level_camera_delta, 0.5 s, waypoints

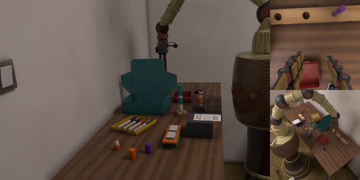R 163 365 1767, 0 100 0, 28 0 96, 50. Base. Camera 531, -2 26 97, 100 7 0

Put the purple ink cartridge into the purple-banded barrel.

R412513600501500501500 B500500500
